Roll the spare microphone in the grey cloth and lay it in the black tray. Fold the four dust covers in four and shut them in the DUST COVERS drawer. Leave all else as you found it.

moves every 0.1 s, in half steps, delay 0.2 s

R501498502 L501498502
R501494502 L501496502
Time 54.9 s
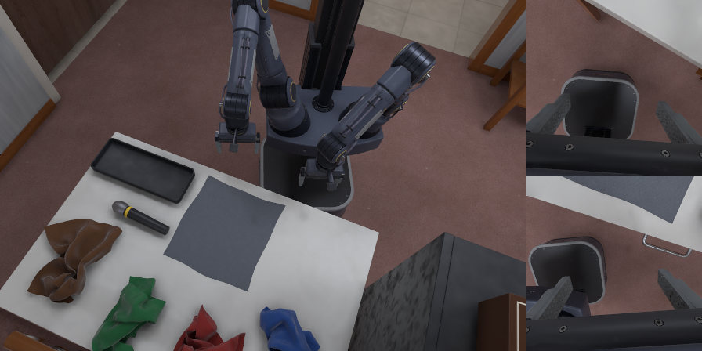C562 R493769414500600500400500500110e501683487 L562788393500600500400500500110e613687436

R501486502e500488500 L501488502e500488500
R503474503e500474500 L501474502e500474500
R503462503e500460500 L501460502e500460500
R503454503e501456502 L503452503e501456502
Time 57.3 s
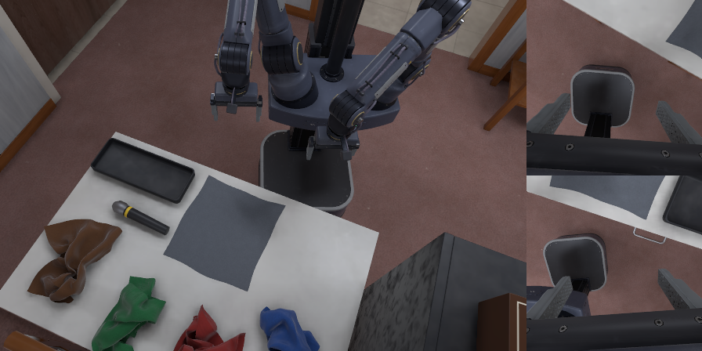C562 R493724414500600500400500500110e501638487 L562743393500600500400500500110e613642436

hold
hold
hold
B502494495
B504483485
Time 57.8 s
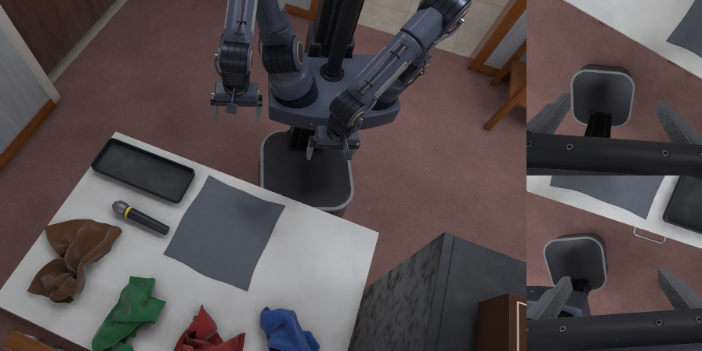C562 R493725414500600500400500500110e501638487 L562743393500600500400500500110e613642436

B507470473
B510458463
B512447454
B513439447
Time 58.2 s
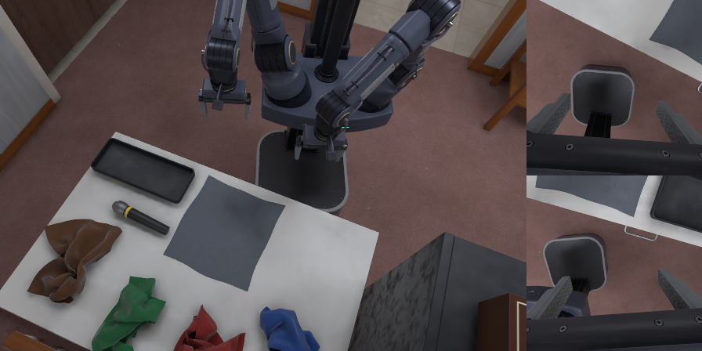C562 R478724417500600500400500506110e490638489 L546743392500600500400500506110e599642431

B514437443
B514435441
B514436443
B513440448
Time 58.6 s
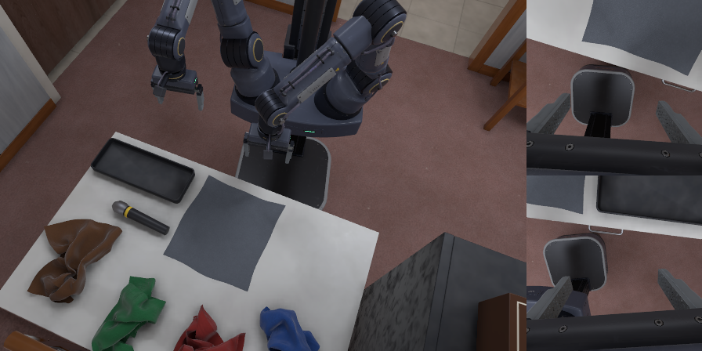C562 R443724428500600500402500522110e467638498 L505743393500600500402500522110e564642424

B512450455
B509460464
B507472475
B504485487
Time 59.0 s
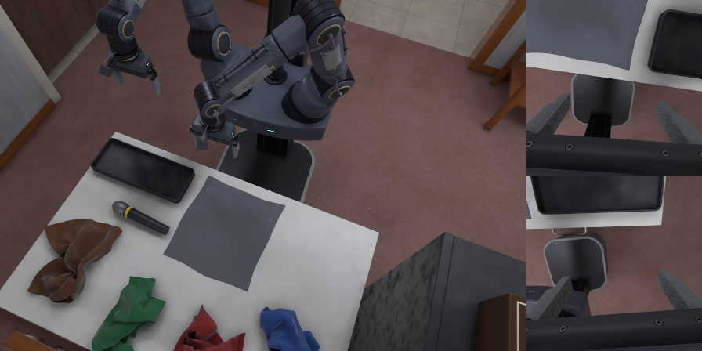C562 R414725442501600500406501535110e448638508 L472743399500600500406500535110e535642422

hold
hold
hold
hold
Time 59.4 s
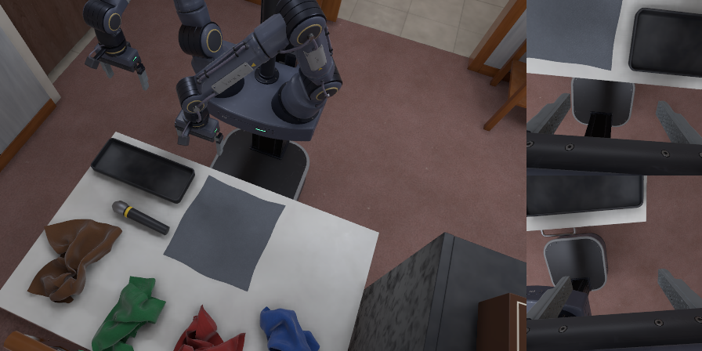C562 R410724445500600500407500537110e444638510 L467743401500600500407500537110e530642421

hold
hold
hold
E504501
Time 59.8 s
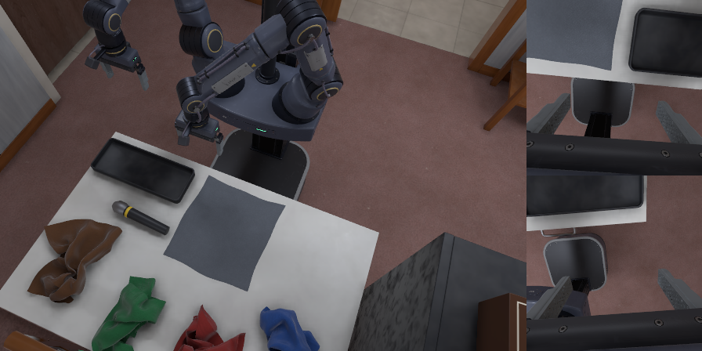C562 R410724445500600500407500537110e444638510 L466743401500600500407500537110e529642421

E523503
E555508
E590512
E615516
E622517
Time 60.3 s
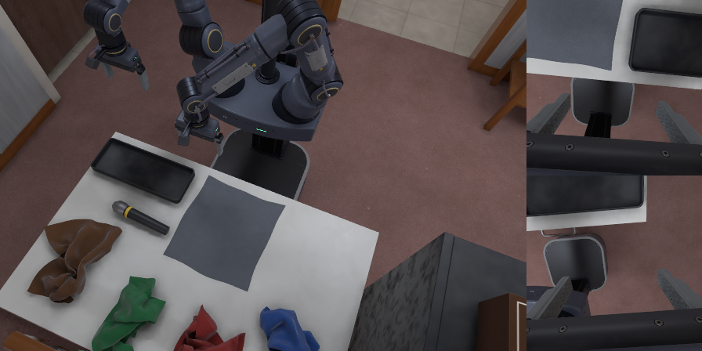C562 R410724445500600500407500537110e444638510 L467743401500600500407500537110e529642421

E611516
E581512
hold
hold
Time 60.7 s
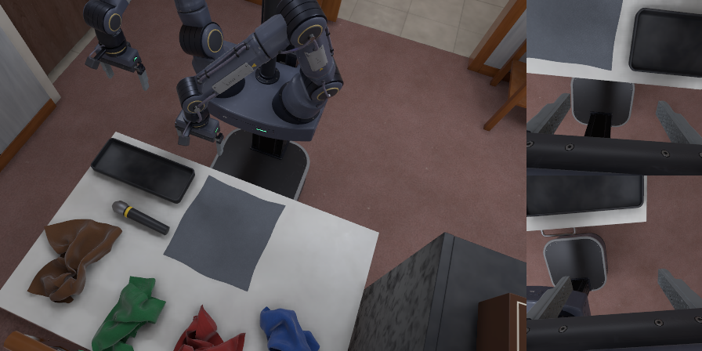C562 R410724445500600500407500537110e444638510 L467743401500600500407500537110e529642421

hold
hold
hold
hold
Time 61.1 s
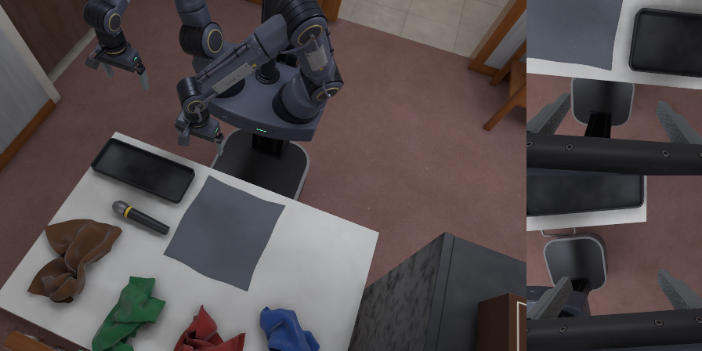C562 R410724445500600500407500537110e444638510 L467743401500600500407500537110e529642421

hold
B504501500
B516505500
B531510500
B543514500
B546515500
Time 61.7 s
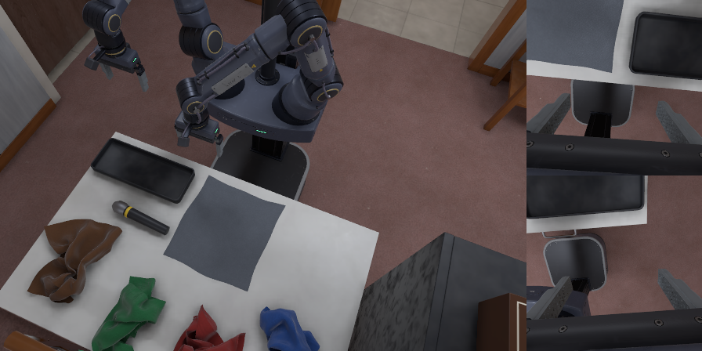C562 R410724440500600500407500537110e444638504 L466743396500600500407500537110e529642415

B541514500
B528509500
hold
hold
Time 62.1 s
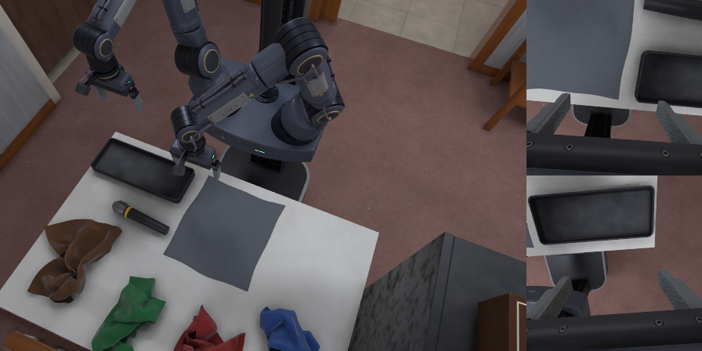C562 R409725421500600501407500537110e443638487 L465743377500600501407500537110e528642398

hold
hold
hold
hold
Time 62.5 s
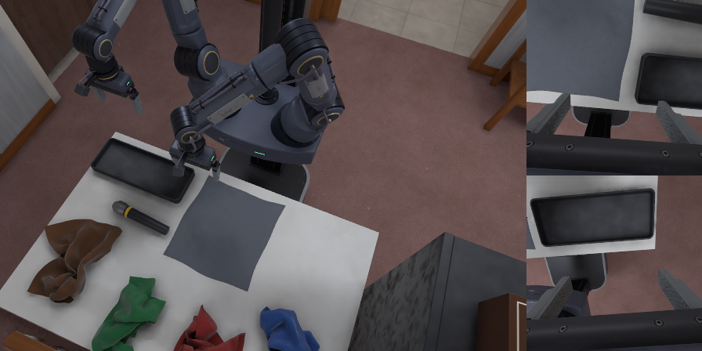C562 R408724422500600500407500537110e443638486 L465743378500600500407500537110e528642398

hold
hold
hold
hold
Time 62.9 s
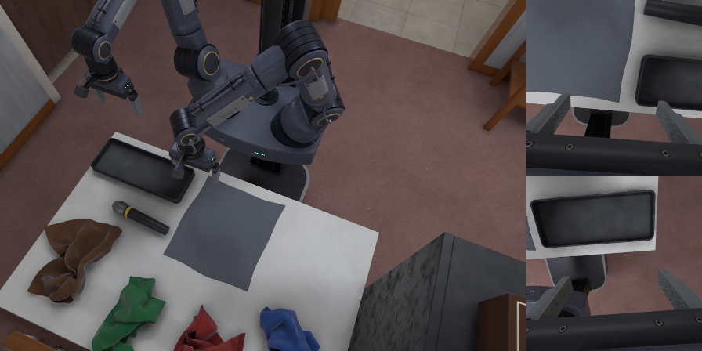C562 R408724421500600500407500537110e443638486 L465743377500600500407500537110e528642398

L540506497500500500492
L577514493500500500484
L601520490
L597520490500500500475
L593518491
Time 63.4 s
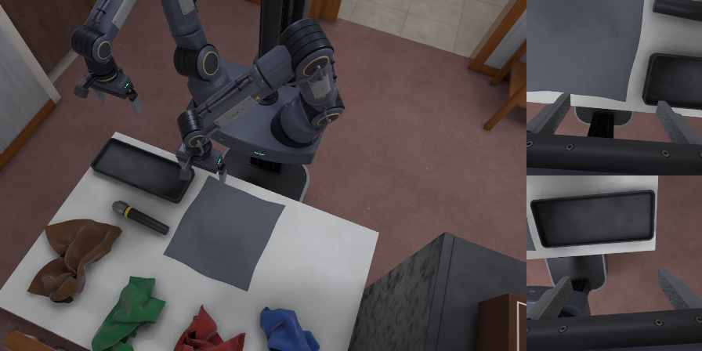C562 R408724421500600500407500537110e443638486 L475745376500600500407500537110e536640398

L595518490500500500484
L598518492
L598520492500500500492
L597520490
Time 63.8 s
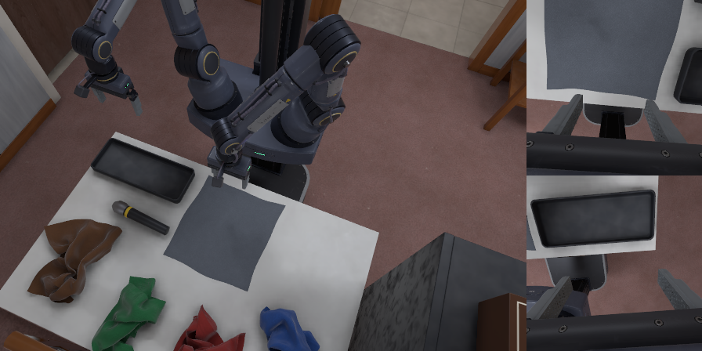C562 R408724421500600500407500537110e443638486 L494749374500600500407500537077e548638398

L595520490500500500491
L595518490
L596518492499500498492
L596518492
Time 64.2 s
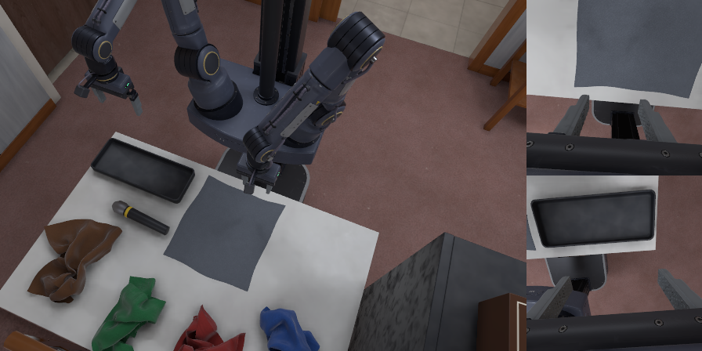C562 R408724421500600500407500537110e443638486 L513754372499600500407499537060e560637400

L598520492499500498492
L595520490
L589518491
L558510494
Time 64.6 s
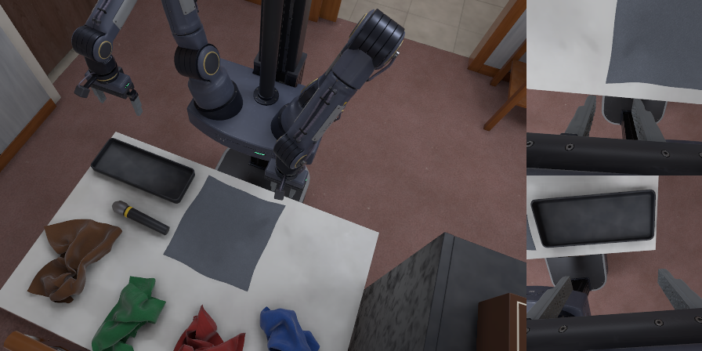C562 R409724421500600500407500537110e443638486 L533758370500600500407500537044e569637402

L522504500
L503500501
L498500501500500500500
L500498500
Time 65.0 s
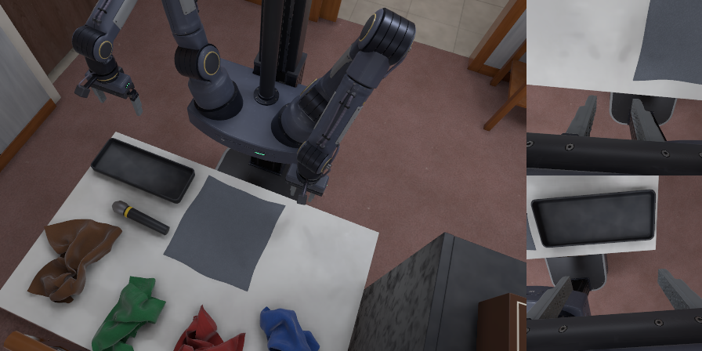C562 R409724421500600500407500537110e443638486 L542760369500600500407500537044e572637403

hold
R501500497500498500496
R505502470500484500500
R510506442500470500492
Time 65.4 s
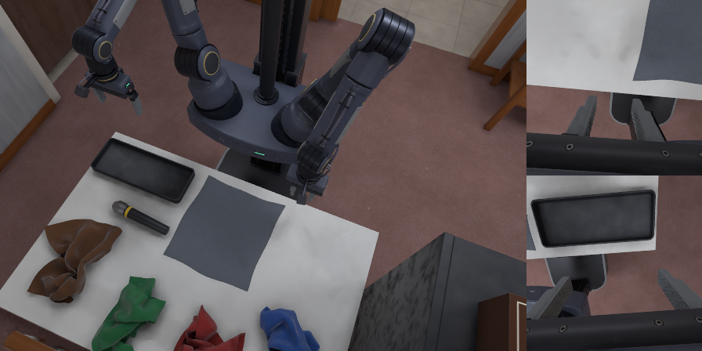C562 R409724421500600500407500537110e443638486 L542760369500600500407500537044e572637404

R511510425500462500500
R510514427500462500496
R510516432498460501500
R508518434498460501497
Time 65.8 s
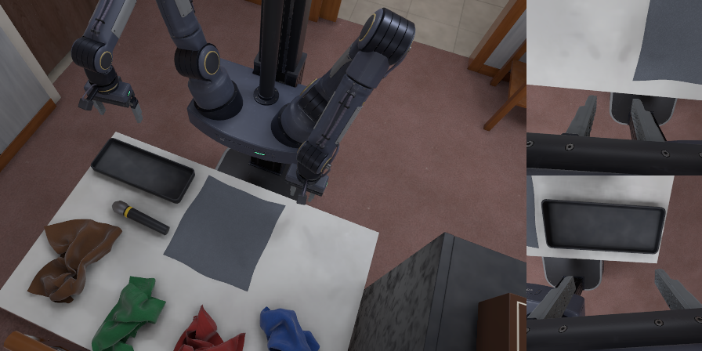C562 R410726410500600501401500517098e435638475 L542760369500600500407500537044e572637404

R509520436498462501500
R508524439500462500496
R508526443500462500500
R508528443498460501496
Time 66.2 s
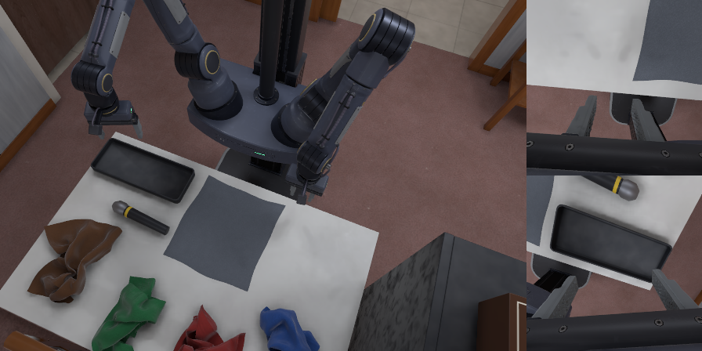C562 R412730396500600500401500489091e430639463 L542760369500600500407500537044e572637404

R508530445498460501500
R508530450498462501496
R507534452500462500500
R506534455500462500496
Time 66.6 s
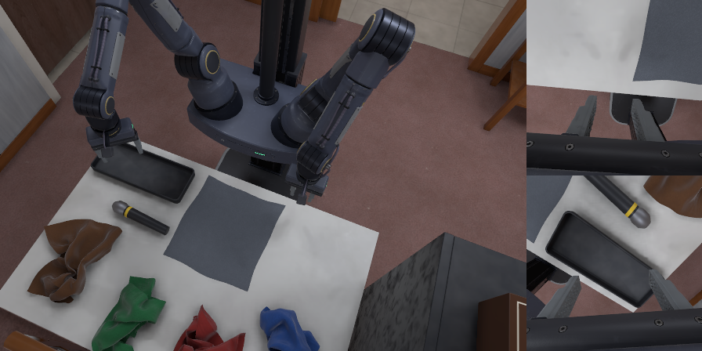C562 R413736384500600500408500462083e425642451 L542760369500600500407500537044e572637404

R505538457500460500500
R504538460498460501496
R502538463498462501500
R503538464497462499497
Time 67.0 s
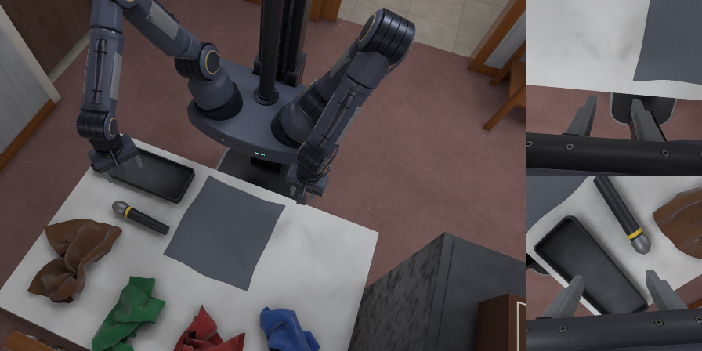C562 R414744375500600501422501438075e421646440 L542760369500600500407500537044e572637404

R502540467500460500500
R503542469500462500500
R503544471498472501500
R501548476498484501496
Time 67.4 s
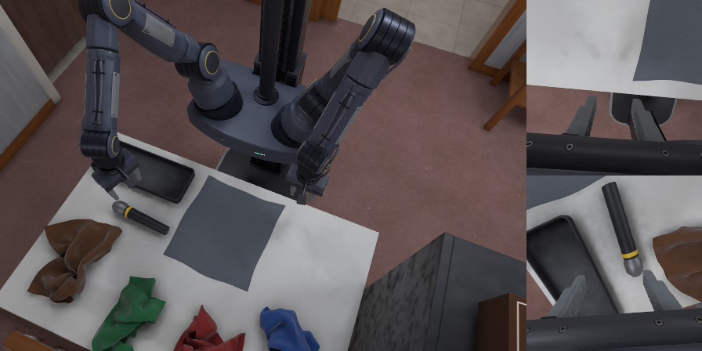C562 R415752367500600501442501418072e418652431 L542760369500600500407500537044e572637404

R500552478498490501500
R501558480500490500500
R500562483500490500500
R500562485500492500500
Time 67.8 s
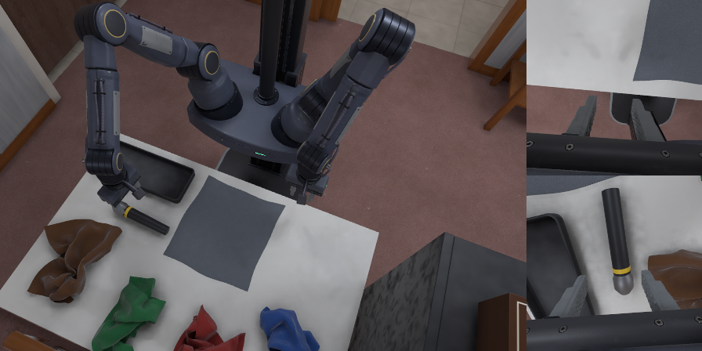C562 R415763361500600500453500412068e416658423 L542760369500600500407500537044e572637404

R501540491
R501514497498498501497
R501498502498498501497
hold
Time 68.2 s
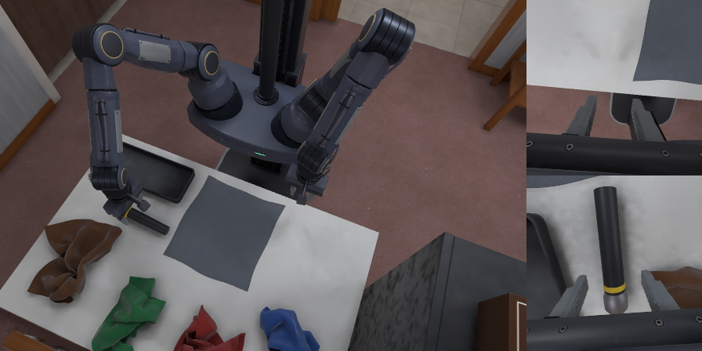C562 R415774359500600501457501410068e414663418 L542760368500600500407500537044e572637404

hold
hold
hold
hold
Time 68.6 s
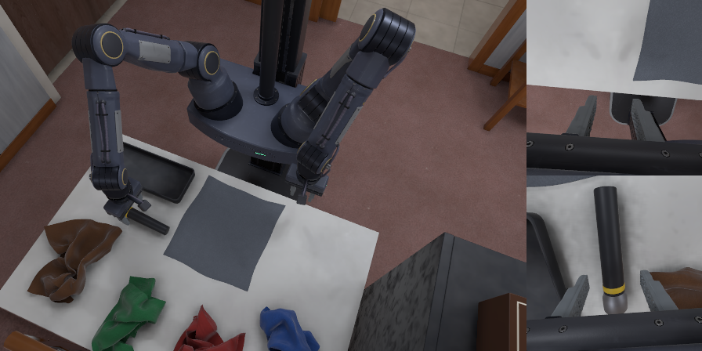C562 R415773359500600500458500409065e414663418 L542760369500600500407500537044e572637404

hold
hold
R501498502
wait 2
R501514502500500500497
R501530502500500500494
R501538504
R501538504500500500490
R501538504
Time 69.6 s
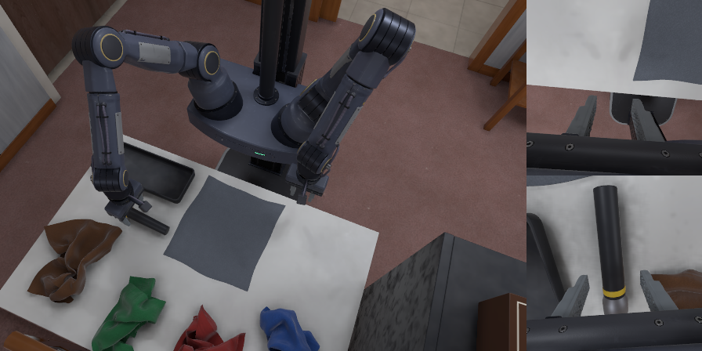C562 R415777359500600500458500409060e414666416 L542760369500600500407500537044e572637404

R501536502
R501522502
R501508502
hold
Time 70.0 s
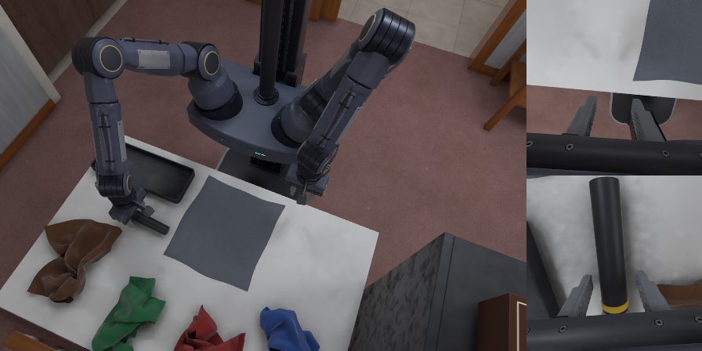C562 R415785359500600500458500409055e413669413 L542760369500600500407500537044e572637404

R501498502500500500460
R501498502500500500460
R500498500500500500460
hold
R501498502498500501460
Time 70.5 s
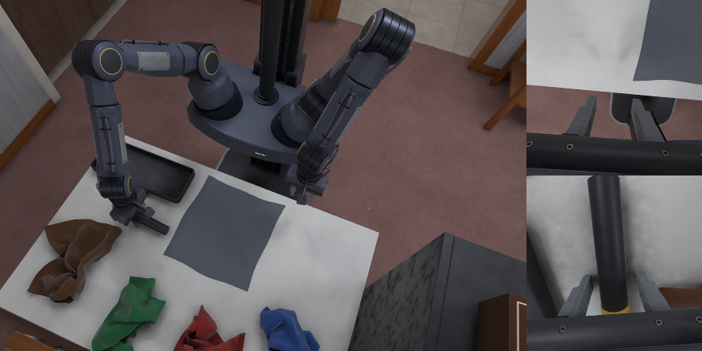C562 R415785359500600500458500409053e413669413 L542760369500600500407500537044e572637404

R501498502498500501462
hold
hold
hold
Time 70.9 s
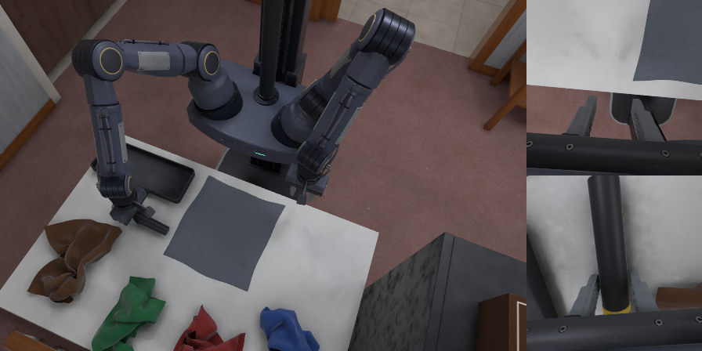C562 R415785359500600500458500409038e413669413 L542760369500600500407500537044e572637404

hold
R508470503
R512444504
R520438503
R527454504
R538474504
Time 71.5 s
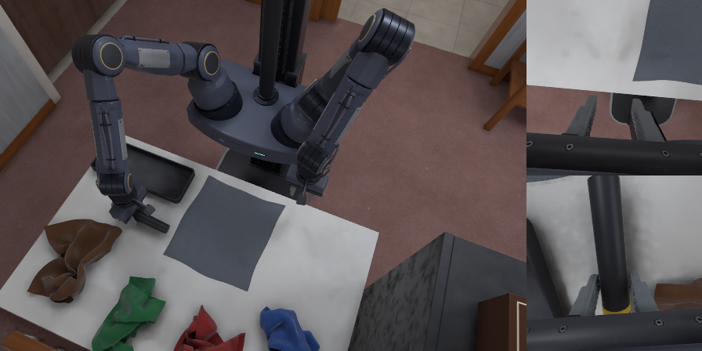C562 R416779359500600500458499409038e415664416 L542760369500600500407500537044e572637404

R547488505
R562498505
R577498504500498500500
R591498503
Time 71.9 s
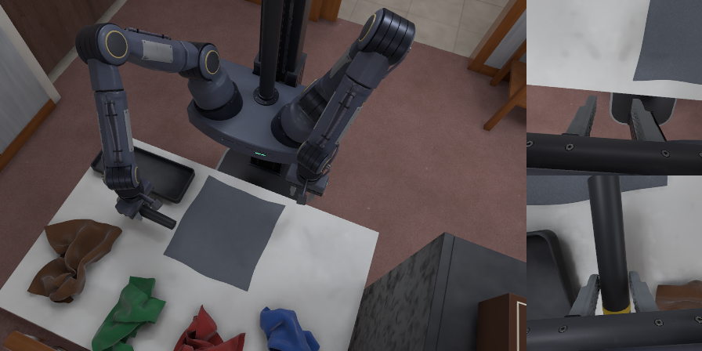C562 R425774360500600500458500409038e419661416 L542760369500600500407500537044e572637404

R600498502
R607498503499498498500
R611496503
R611496503500498500500
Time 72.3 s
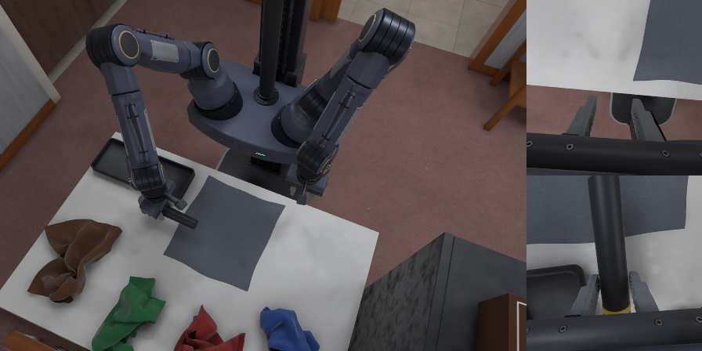C562 R443774360499600500458500409038e428659411 L542760369500600500407500537044e572637404

R607498503502498499500
R602498503
R591498503500498500500
R580496501
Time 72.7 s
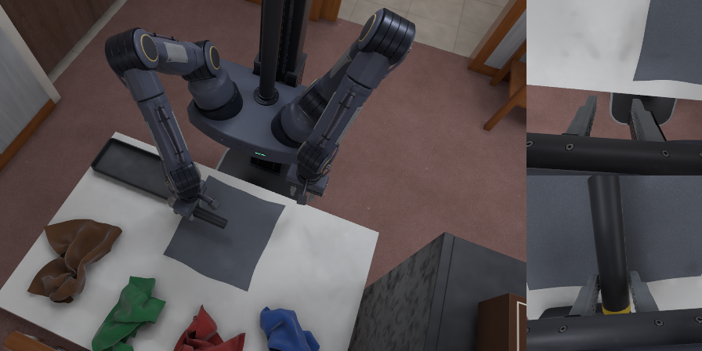C562 R466774361500600500460500408038e440658406 L542760369500600500407500537044e572637404

R567498501
R553508503499498498500
R545520504
R533530502
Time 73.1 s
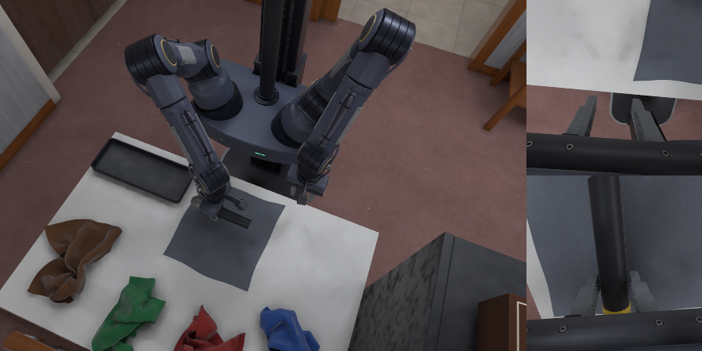C562 R481775361499600500460500408038e449659402 L543760369500600500407500537044e572637404

R524534501
R512530502
R503522503
R499514503
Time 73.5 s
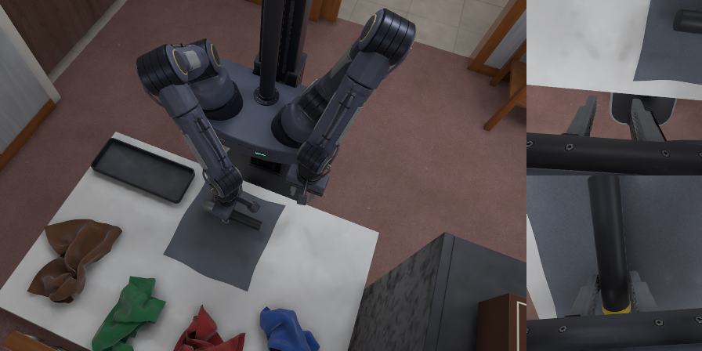C562 R488781361500600500461500408038e454663398 L543760368500600500407500537044e572637404

R499512503
hold
hold
hold
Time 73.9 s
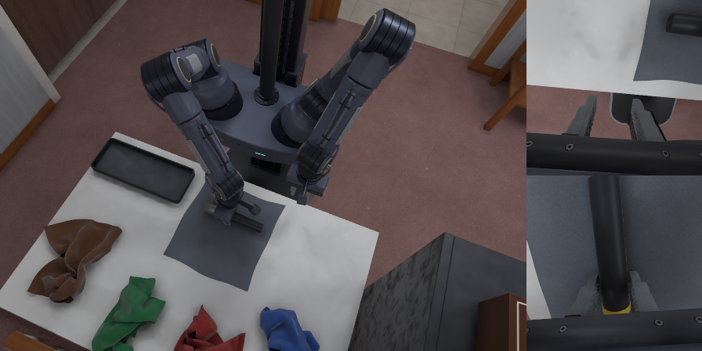C562 R488785361500600500461500408038e455665397 L542760369500600500407500537044e572637404

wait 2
R499500503500500500510
hold
R501498502500500500519
hold
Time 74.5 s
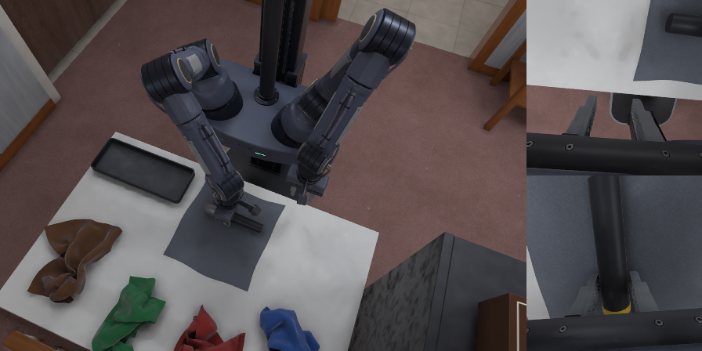C562 R488785361500600500461500408038e455665396 L542760369500600500407500537044e572637404

hold
hold
R499496503
R497476503
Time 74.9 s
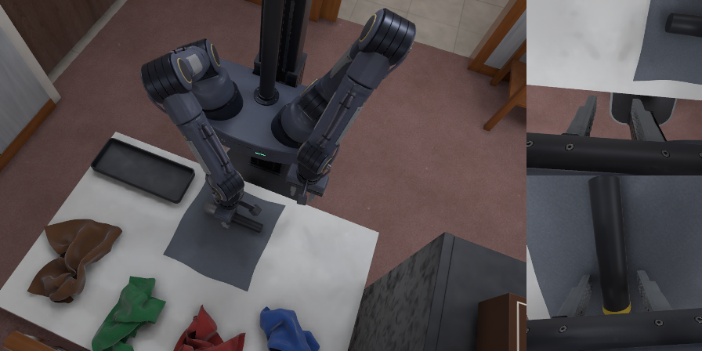C562 R488785361500600500461500408057e455665397 L542760369500600500407500537044e572637404

R498454505
R498442505
R498446505
R499466503
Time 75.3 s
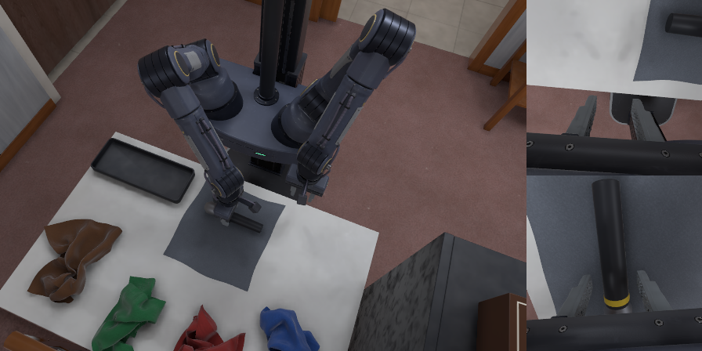C562 R488777361500600500461500408057e453661400 L542760369500600500407500537044e572637404

R499486503
hold
hold
hold
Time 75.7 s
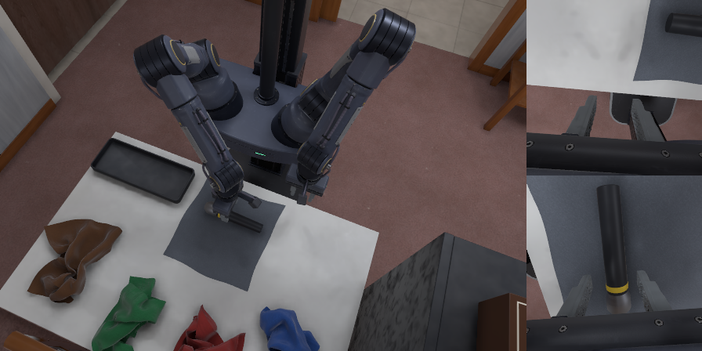C562 R488773361500600500461500408057e452658403 L542760368500600500407500537044e572637404

hold
R493500516500516500500 L493500505
R486500529500530500497 L487500505
R480498536498536501500 L483500507
R479498534500536500500 L485500506
R483498533500536500500 L485504506
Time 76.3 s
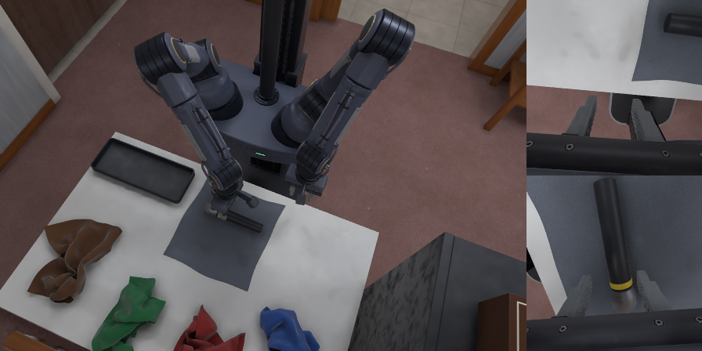C562 R486773365500600500449500414057e452656405 L541760369500600500407500537044e571637403

R485500532500536500500 L485504506
R485500532500536500500 L485506506
R485500532500536500497 L485506506
R484498530500536500500 L487506505
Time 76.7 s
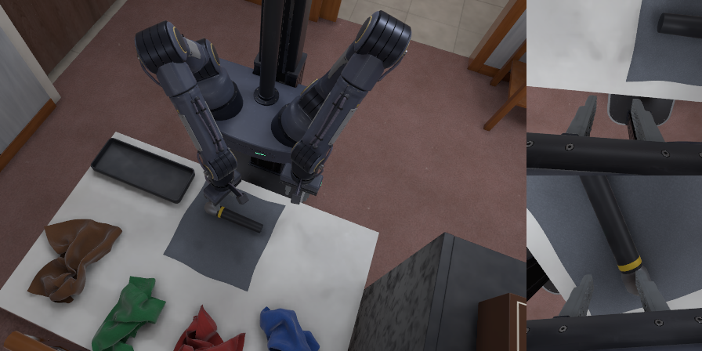C562 R482773371500600500429500430054e453652409 L538761370500600500407500537044e569638401

R486498529500536500500 L487508505
R487500527500536500500 L487508505
R487500527500536500497 L487510505
R489500526500536500500 L487510505
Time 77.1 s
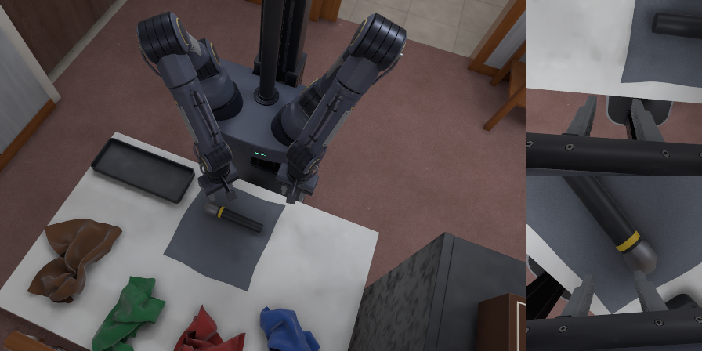C562 R480773377500600500413500450051e454649413 L535763370500600500407500537044e566638399

R489500526500536500500 L487512505498500501497
R490500523500536500500 L487512505
R490500523500536500497 L489512504
R492500523500536500500 L489512504
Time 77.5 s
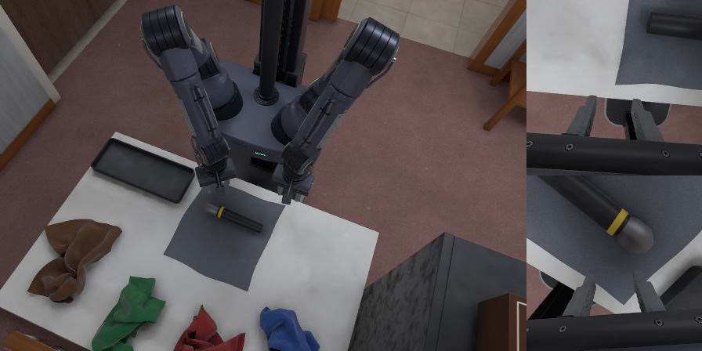C562 R477774382500600500403500474048e456647416 L533765371500600500407500537044e562638396

R491502521500536500500 L489514504
R493502520500536500500 L489514504
R495502519500536500497 L489516504
R497500519500536500500 L491516504
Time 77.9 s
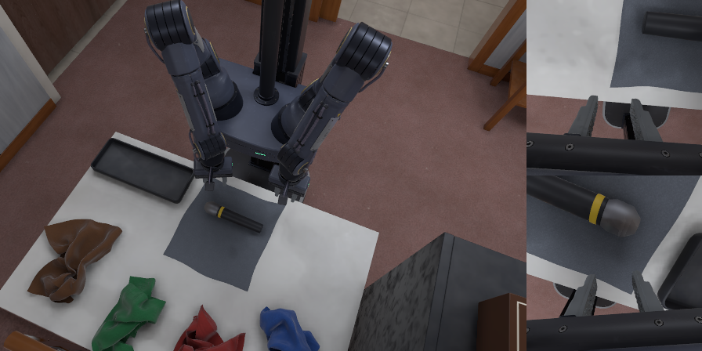C562 R475774386500600500400500500045e459646418 L530768371500600500407500537041e557639393

R496500517500536500500 L491516504
R496502517500534500500 L491516504
R498504516500534500500 L488518503
R498508516500522500500 L490520502
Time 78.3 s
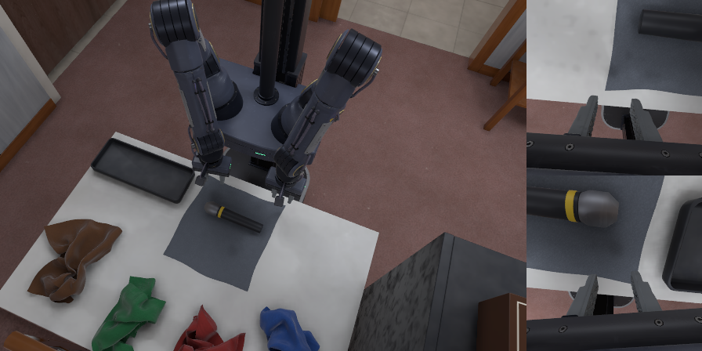C562 R474774389500600500403500525042e461645419 L528771372500600500407500537041e552641390

R499514513 L491524504
R498522512 L493528503
R498530512 L492534501
R498536512 L492538501
